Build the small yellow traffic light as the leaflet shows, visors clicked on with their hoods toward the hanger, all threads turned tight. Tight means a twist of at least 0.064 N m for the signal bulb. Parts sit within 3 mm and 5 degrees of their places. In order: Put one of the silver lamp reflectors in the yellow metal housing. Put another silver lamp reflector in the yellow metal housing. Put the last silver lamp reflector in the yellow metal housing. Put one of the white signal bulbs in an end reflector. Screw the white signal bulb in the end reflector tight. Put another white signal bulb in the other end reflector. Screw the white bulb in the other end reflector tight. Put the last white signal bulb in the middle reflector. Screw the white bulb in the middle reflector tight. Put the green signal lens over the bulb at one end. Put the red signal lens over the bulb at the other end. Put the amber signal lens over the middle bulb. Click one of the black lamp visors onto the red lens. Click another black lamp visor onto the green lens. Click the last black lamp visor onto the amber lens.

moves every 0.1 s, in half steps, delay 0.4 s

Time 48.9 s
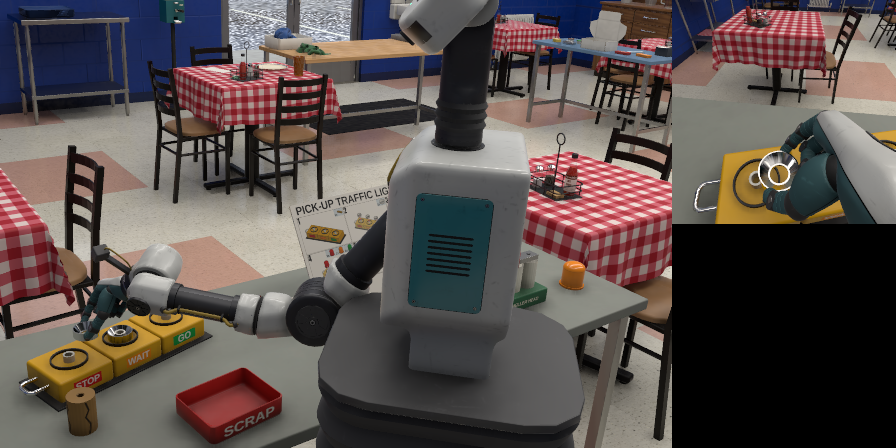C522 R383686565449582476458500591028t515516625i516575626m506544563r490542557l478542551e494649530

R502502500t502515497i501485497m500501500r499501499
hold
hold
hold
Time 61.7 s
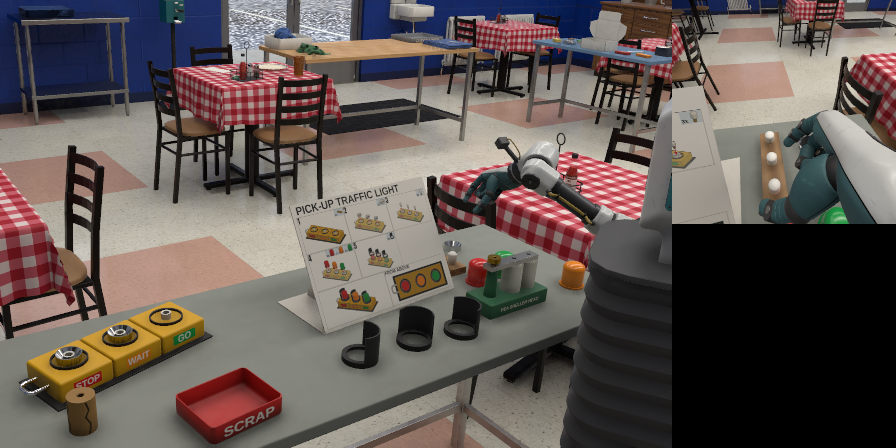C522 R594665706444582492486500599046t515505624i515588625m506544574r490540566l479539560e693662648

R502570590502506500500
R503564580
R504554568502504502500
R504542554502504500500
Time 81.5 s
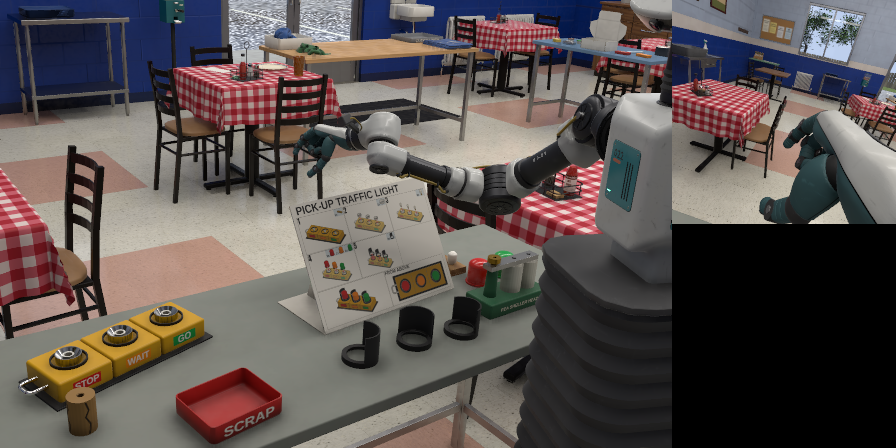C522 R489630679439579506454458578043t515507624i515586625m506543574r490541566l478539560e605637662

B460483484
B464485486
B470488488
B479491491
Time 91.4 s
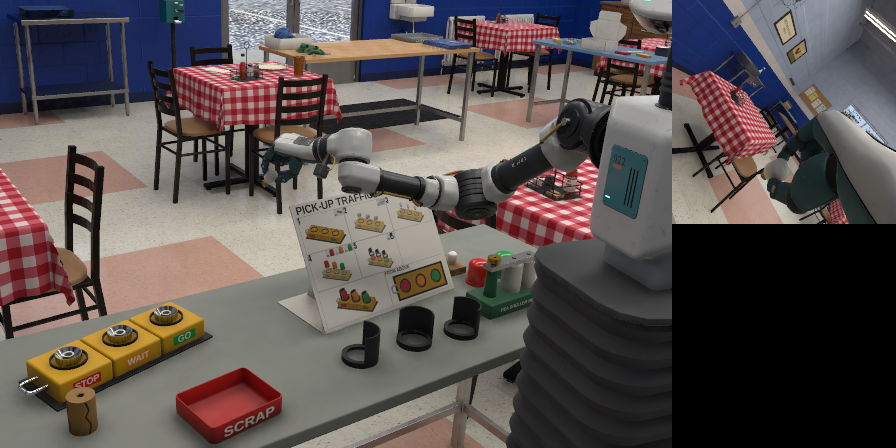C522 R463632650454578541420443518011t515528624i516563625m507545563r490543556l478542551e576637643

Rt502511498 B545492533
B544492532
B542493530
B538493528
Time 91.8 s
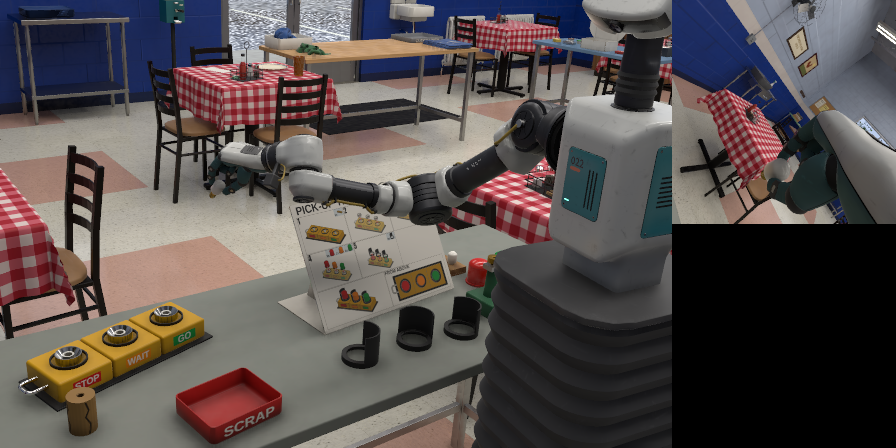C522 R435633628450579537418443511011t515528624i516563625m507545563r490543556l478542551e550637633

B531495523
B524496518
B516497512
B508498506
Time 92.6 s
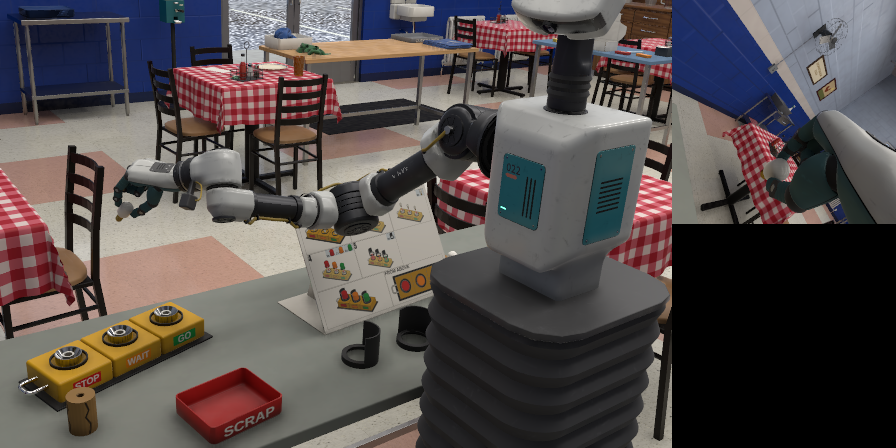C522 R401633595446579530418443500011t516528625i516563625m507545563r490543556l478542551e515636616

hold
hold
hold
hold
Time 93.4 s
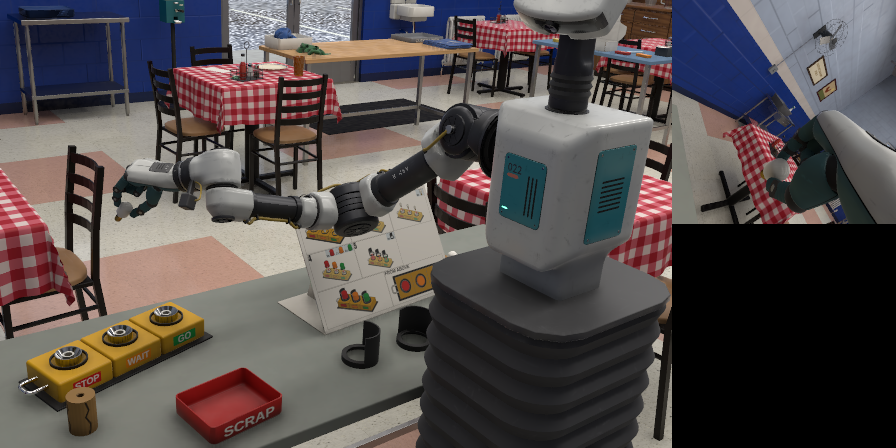C522 R402633595446579530418443500011t516528625i516563625m507545563r490543556l478542551e515637615

R483614478477506458500
R483618478475506457500t500511497
R486614479475506458500
R488608479476506462500
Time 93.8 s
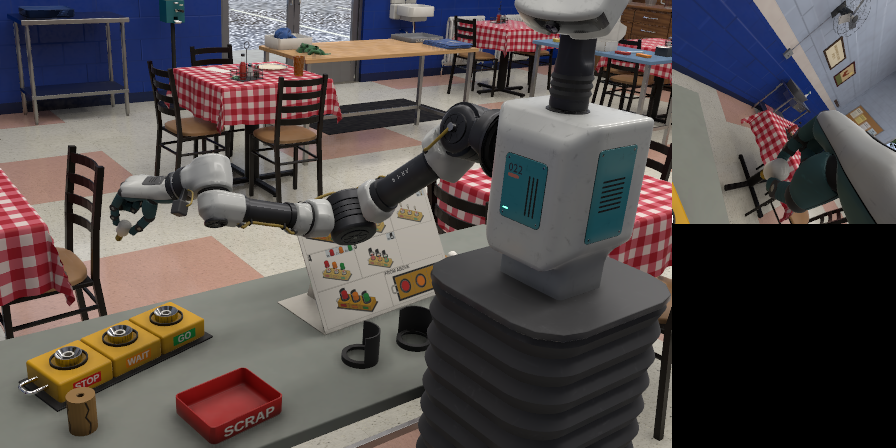C522 R400645593459588524410457506011t516528625i516563625m507545563r490543556l478542551e513639610

R490590485481506472500
R495572489486504479500
R501550494
R504532498
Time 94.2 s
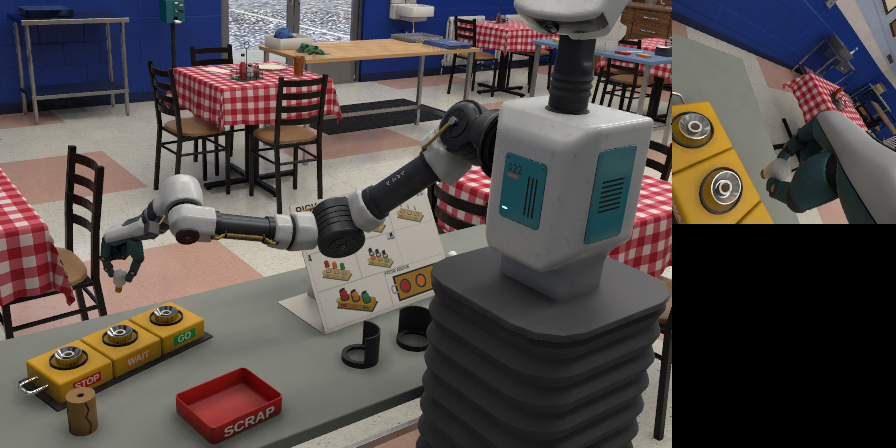C522 R398670588488599509402486515011t516528624i516563625m507545563r490543556l478542551e507640595

R504516502
hold
hold
hold
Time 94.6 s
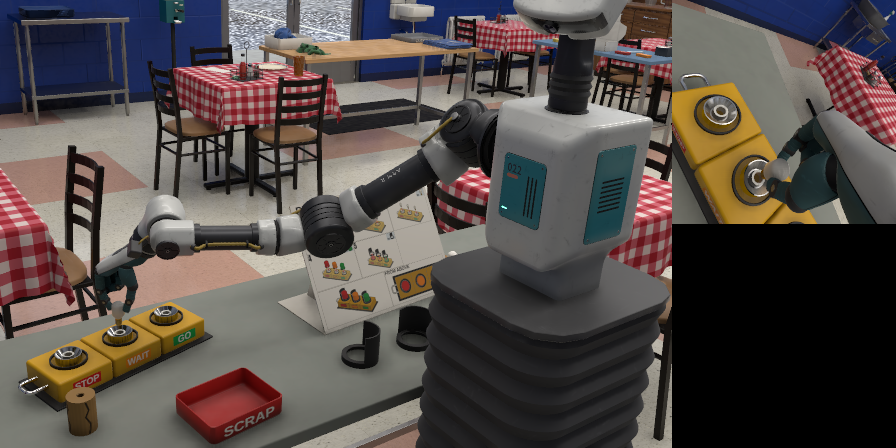C522 R397684586500600500402500518011t516528624i516563625m507545563r490543556l478542551e502636586

R504496500
R504492500
R504474500
R504448502502500504500
R511420507511494513500
R517402510521488522500
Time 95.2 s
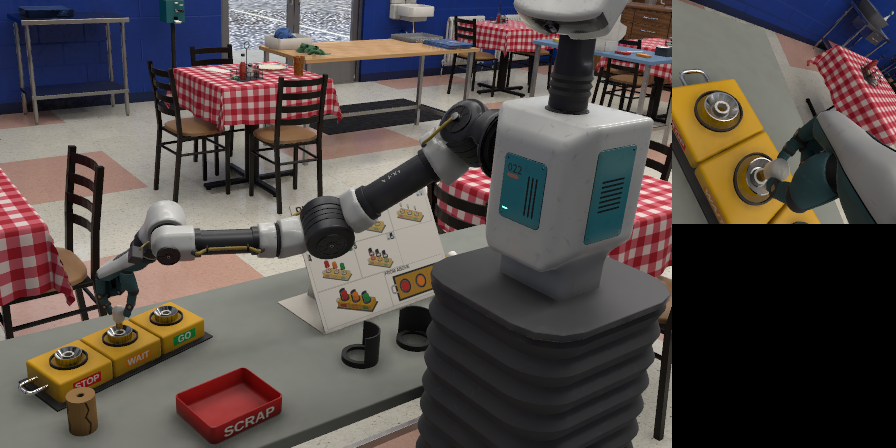C522 R397686586500600500402500518011t516528624i516563625m507545563r490543556l478542551e502636586

R520388516525484529500
R520382516528484535500
R520380518529482539500
R522384516527482539500
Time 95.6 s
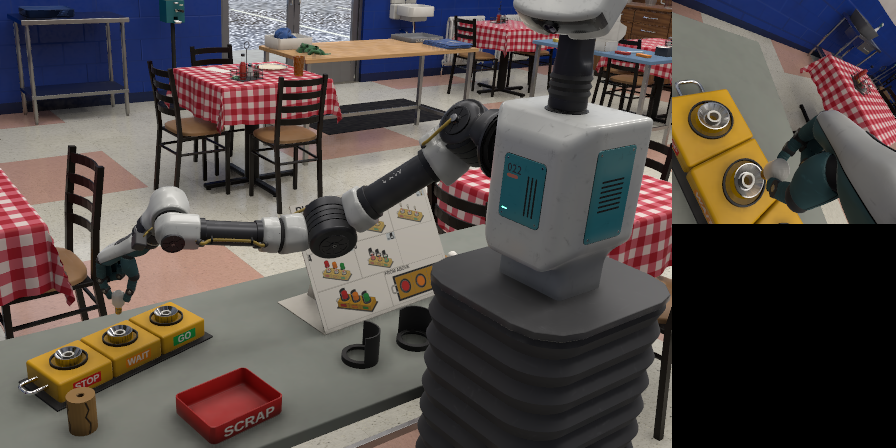C522 R397675587494600505401493515011t516528624i516563625m507545563r490543556l478542551e503637589

R520396516522484534500
R517410512517486530500
R513426511515488525500
R511444507510492519500
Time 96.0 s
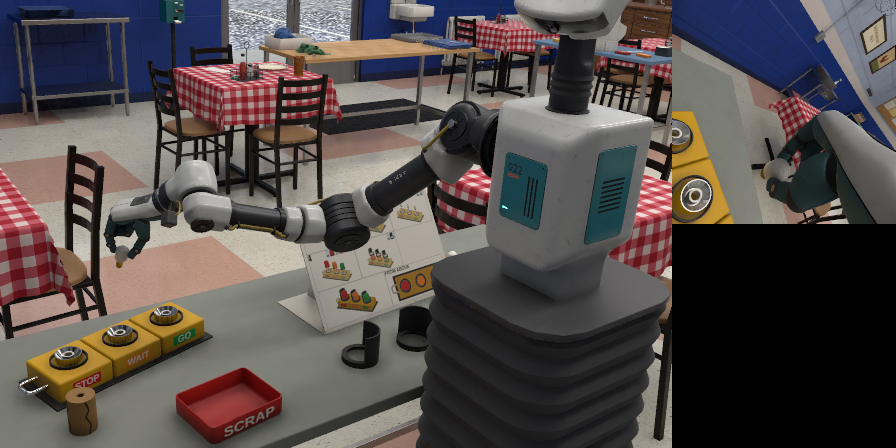C522 R400649592465591524406465498011t516528624i516563625m507545563r490543556l478542551e512639607

R506468503505496511500
hold
R502496498
hold
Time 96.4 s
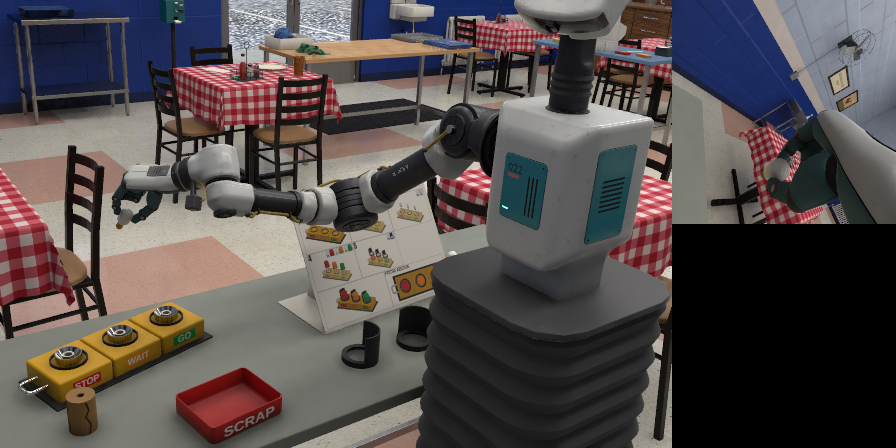C522 R402634594449581529414451486011t516528624i516563625m507545563r490543556l478542551e514635617

hold
B497501498
B487503491
B474506481
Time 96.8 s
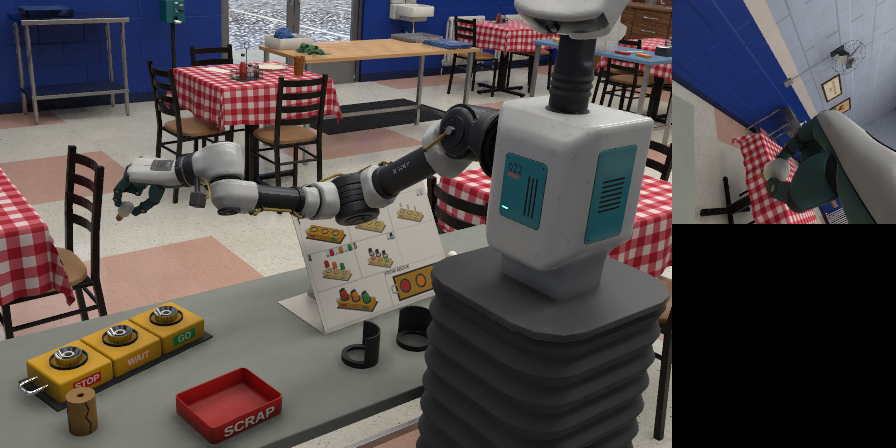C522 R402632594446579530416448485011t516528624i516563625m507545563r490543556l478542551e515633620

R513490505 B460509471
B450512464
B443515459
B441516457
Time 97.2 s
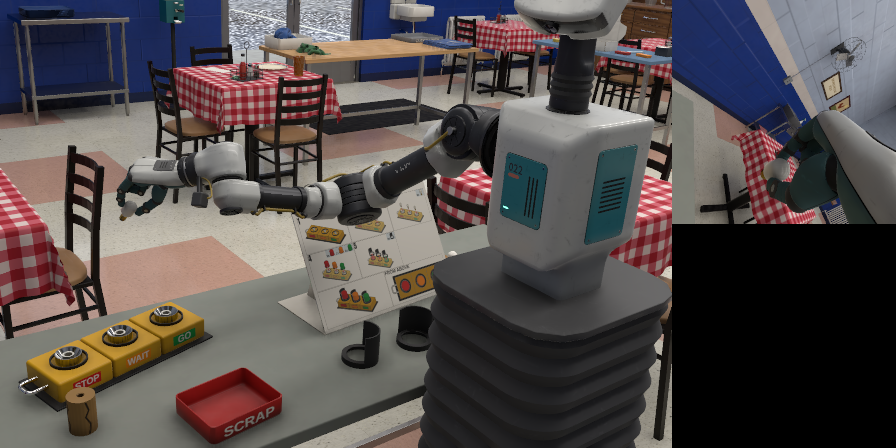C522 R405633598447579531415449486011t516528624i516563625m507545563r490543556l478542551e518633622

B442515458
B446513461
B454512466
R494502499502500500500 B464509473
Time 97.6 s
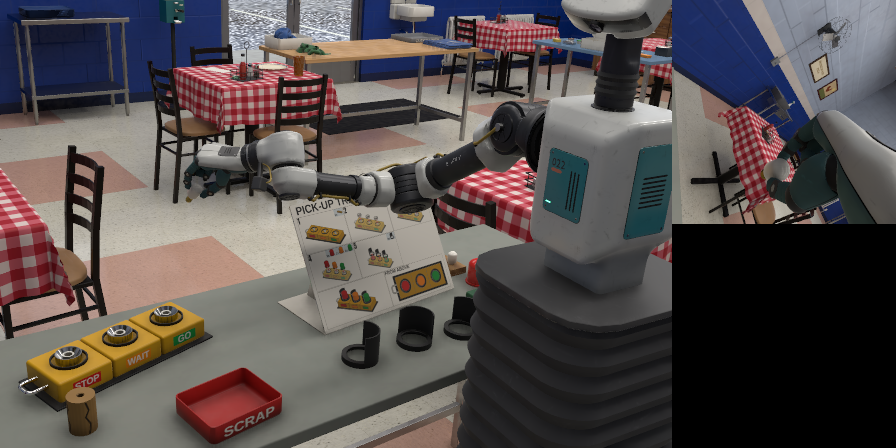C522 R441632631451579537415448497011t516528624i516563625m507545563r490543556l478542551e556632641

B477506483
B490502493
B495498496
B490494491
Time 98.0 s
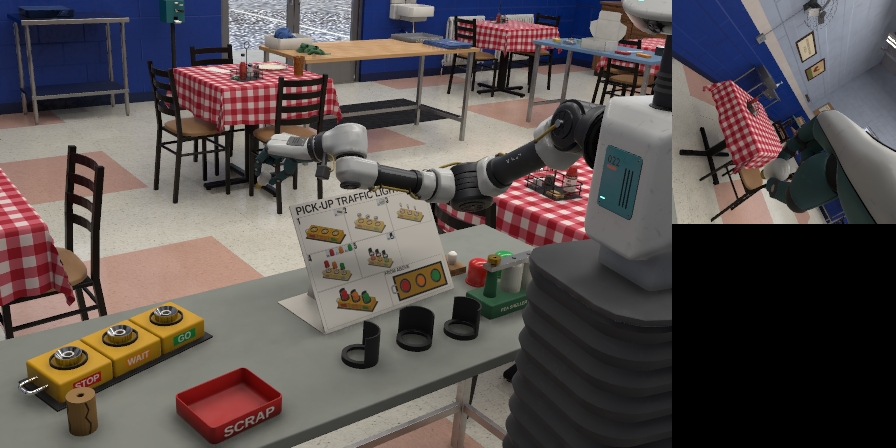C522 R469632651454579542415448505011t516528624i516563625m507545563r490543556l478542551e580633648

B481491484
Rt499511497 B472488477
B464485472
B460483468
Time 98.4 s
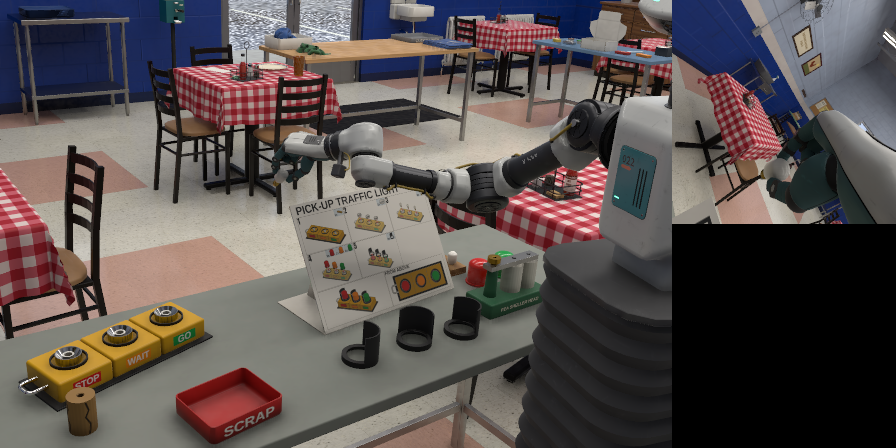C522 R474632656456579543415448507011t516528624i516563625m507545563r490543556l478542551e590634650

B457482466
B457482465
B458482465
B461483467
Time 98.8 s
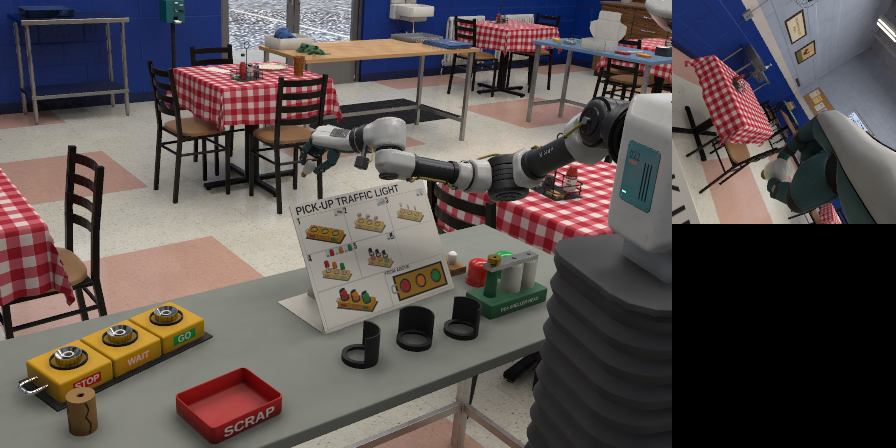C522 R494632679459578547416448513011t515528624i516563625m507545563r490543556l478542551e607632665

B465485471
B470487476
Rt501511497 B477489481
B485493488
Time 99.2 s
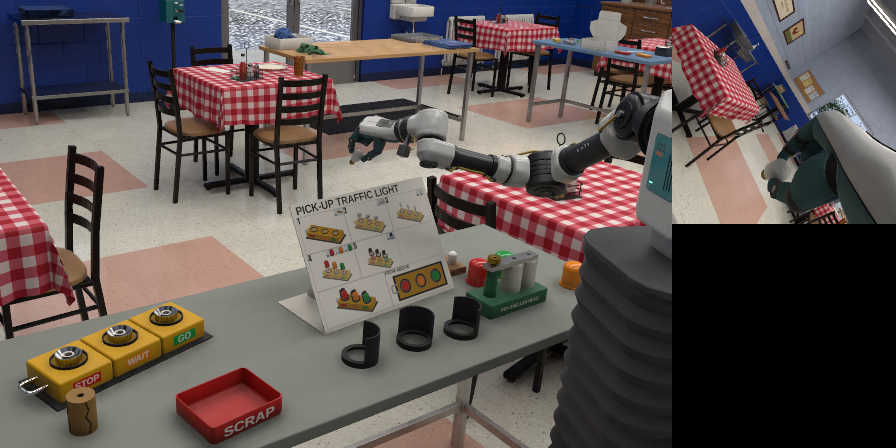C522 R526632710465578551418448523011t515528624i516563625m507545563r490543556l478542551e639633683

B493497494
hold
hold
hold
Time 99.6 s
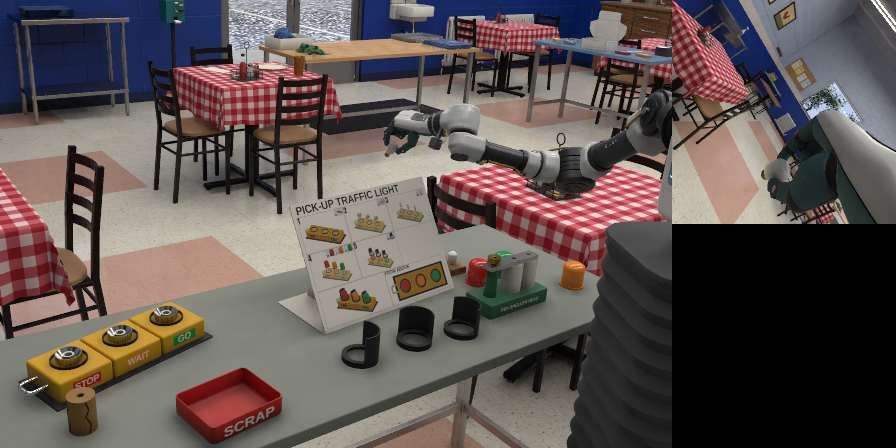C522 R545632725467578553419448528011t515528624i516563625m507545563r490543556l478542551e655633691

hold
Rt502511497
R504496500
hold
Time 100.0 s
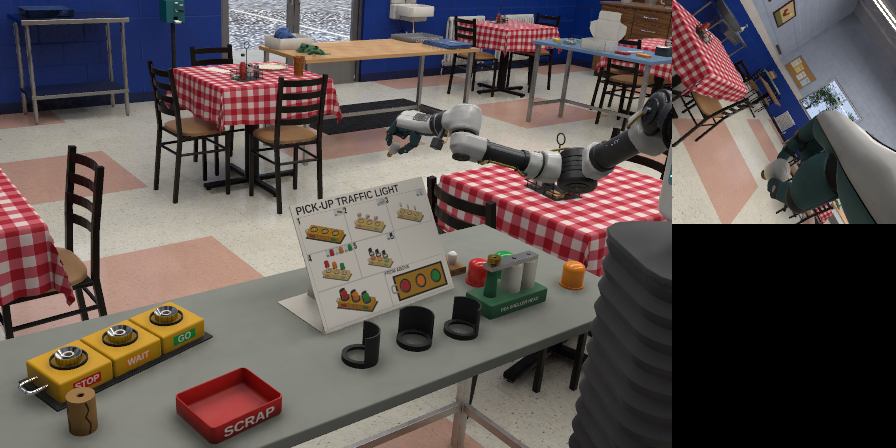C522 R544632724468578553419448528011t515528624i516563625m507545563r490543556l478542551e655634691

hold
R509516507501500492500
R520538518504498481500
R536564532505496469500
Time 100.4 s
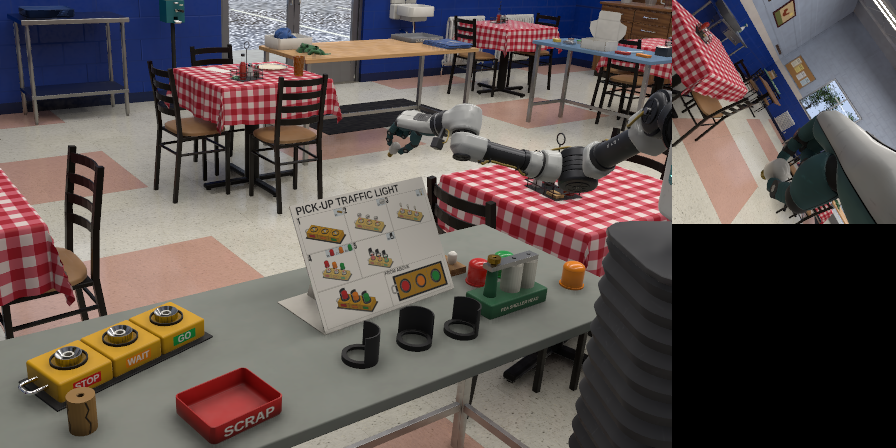C522 R544632725468578553419448528011t516528624i516563625m507545563r490543556l478542551e655633691

R549580541506496461500
R560588548507496455500
R566588549507494453500
R574584548505492453500
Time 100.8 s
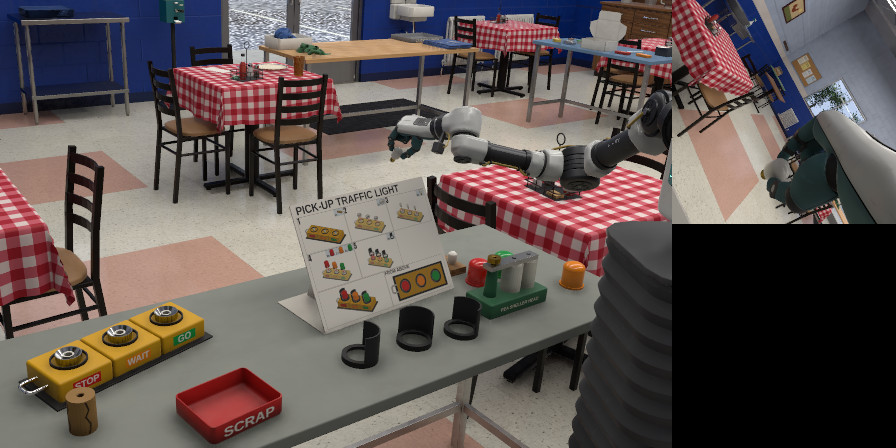C522 R548640728476581554414457526011t516528624i516563625m507545563r490543556l478542551e658632694

R576584548505492455500
R562592531508486465500
R541604509511478477500
R518610482513470490500
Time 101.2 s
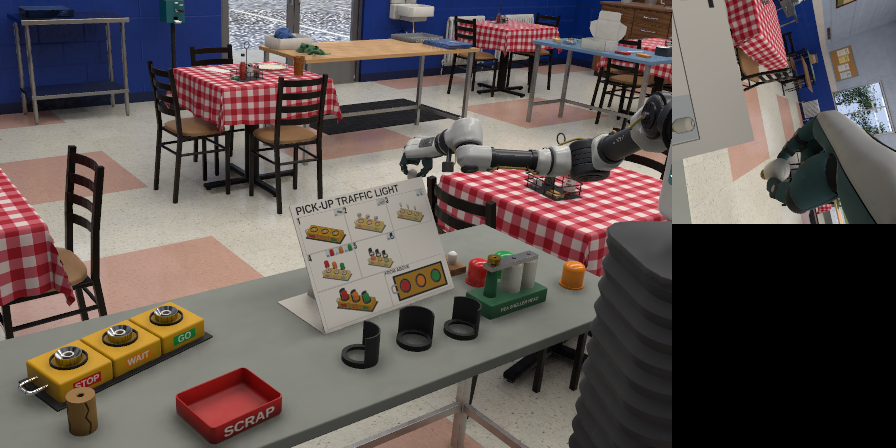C522 R560656737497582557404482522011t516528624i516563625m507545563r490543556l478542551e663628697

R502604464512468501500
R496588460511472505500
R496572466507480505500
R498550480502490504500
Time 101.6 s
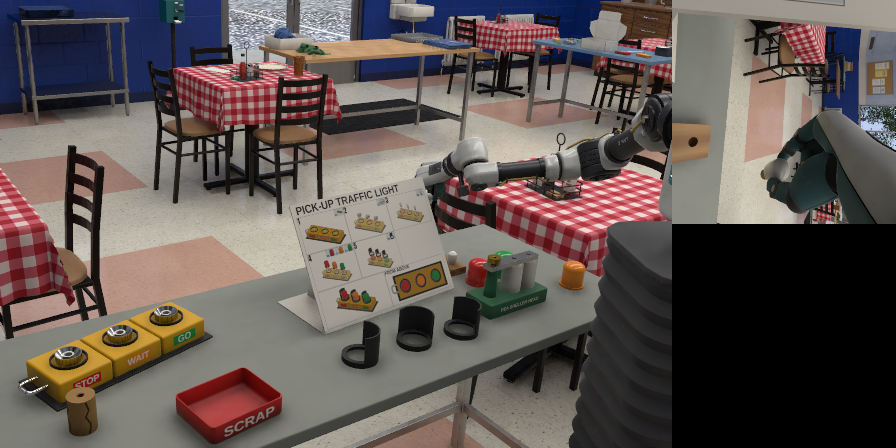C522 R571679742507577563400503507011t516528624i516563625m507545563r490543556l478542551e671632696

R499534492
R500516498
hold
R500496498
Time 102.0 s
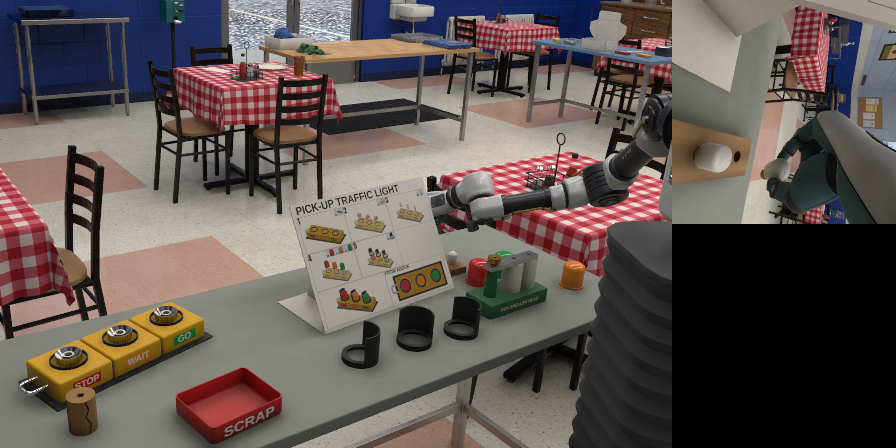C522 R570694736495574567400500493011t516528624i516563625m507545563r490543556l478542551e673642687

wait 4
R500496500492500499500
R498494502481500496500
R496492502473500497500
R496492502472500497500
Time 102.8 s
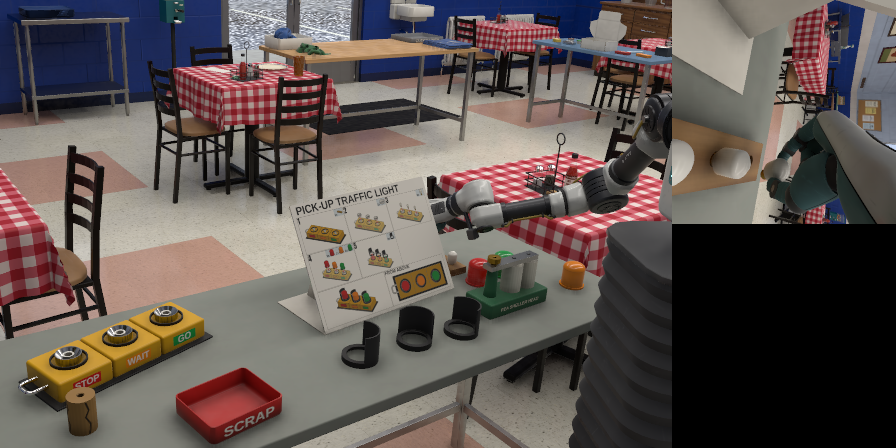C522 R570697736495574567400500493011t516528624i516563625m507545563r490543556l478542551e672644686

R498494502471500495500
R498494504473498495500
R498494502473500495500
R496492502472500497500
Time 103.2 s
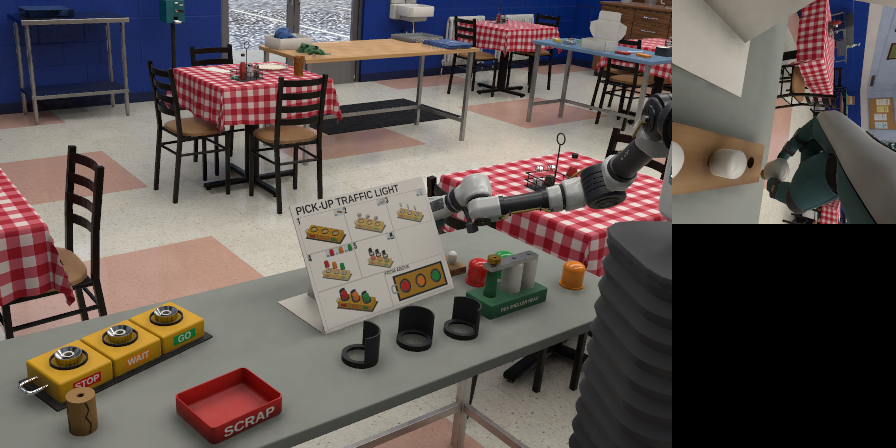C522 R570697737496582557400500493011t516528624i516563625m507545563r490543556l478542551e670640690

R498494502472500497500
R496494504472500497500
R498494504473500495500
R496494502473500495500
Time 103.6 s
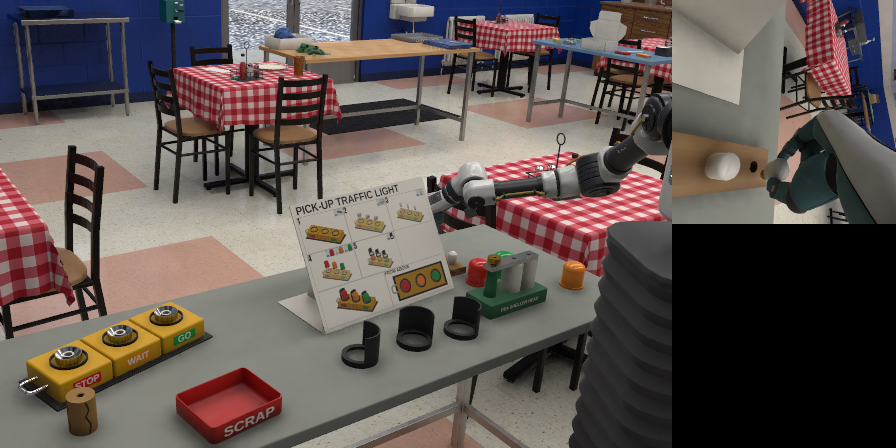C522 R569697737499592540400502492011t516528624i516563625m507545563r490543556l478542551e667634693

R498494502473500495500
R498494502475500497500
R500498500484500498500
R502506496
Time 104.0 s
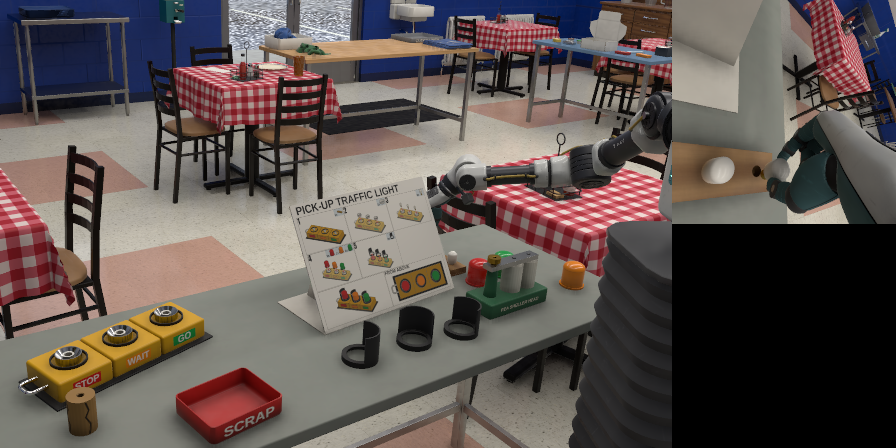C522 R569697738501598521400503492011t516528624i516563625m507545563r490543556l478542551e661631695

R504510496500500500500
R502508496
R502506498
R502508498
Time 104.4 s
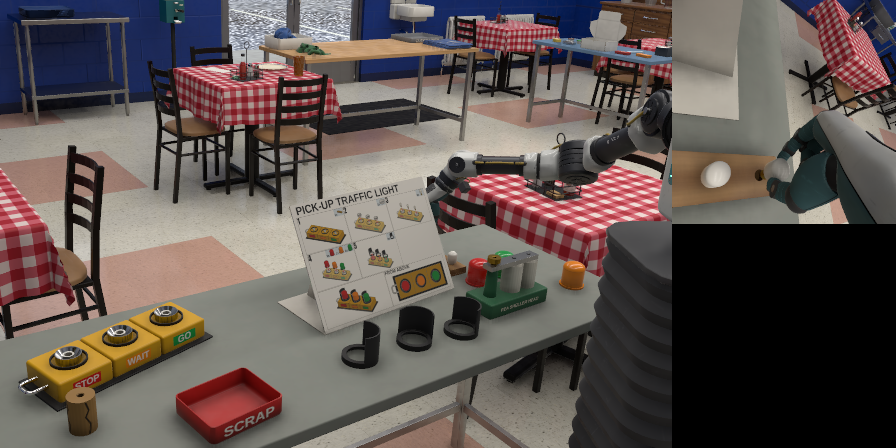C522 R568697738503600507400503491011t516528624i516563625m507545563r490543556l478542551e655630694

R502508498
R502508496
R502508496
R502508496
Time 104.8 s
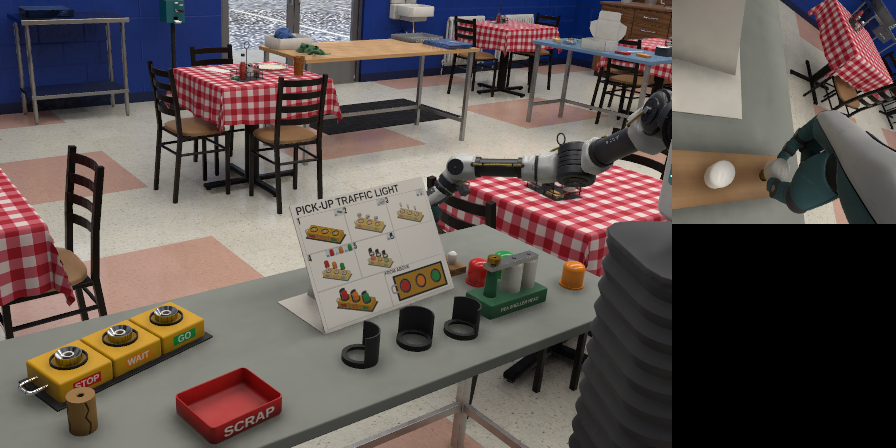C522 R568699738502600507400503491011t516528624i516563625m507545563r490543556l478542551e654630693

hold
hold
hold
Rt500506499i500494499
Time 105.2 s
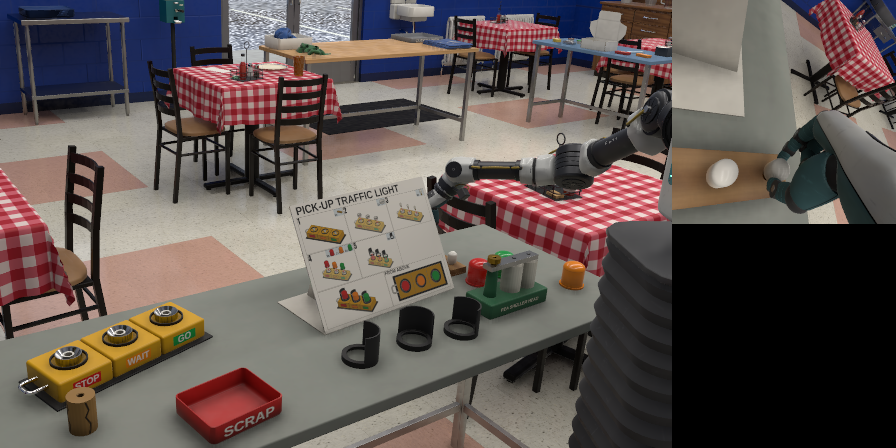C522 R568702738502600507400503491011t516528624i516563625m507545563r490543556l478542551e653631692

Rt500499500i500499500
Rt500498500i500502500
Rt500496500i500504500
Rt500490500i500512500m500500502r500499502l500499501
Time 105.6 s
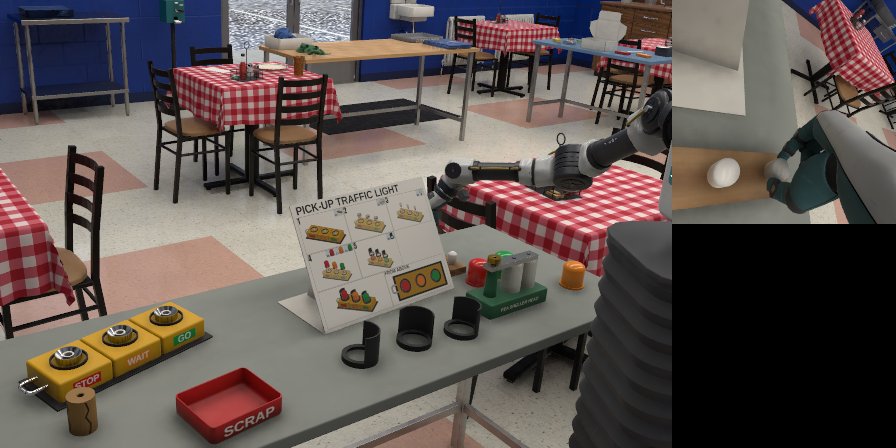C522 R568703738502600507400503491011t516528624i516563625m507545563r490543556l478542551e652632691

R502494498t500489500i500512500m500499506r500497503l500499504
Rt500493500i500508500m500500507r500498506l500499503
Rt500498500m500500506r500499504l501499505
Rm500500506l500500503
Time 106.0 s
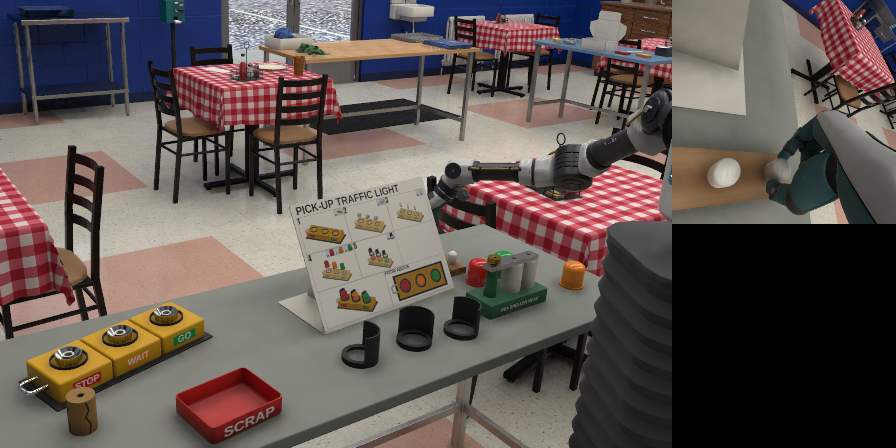C522 R568703738502600507400503491014t515526624i515565626m507545563r490543556l478542551e652632691

Rr500500502l500500503
Rr500500502l500500502
Rr500500502
R502482498m500500501r500500502
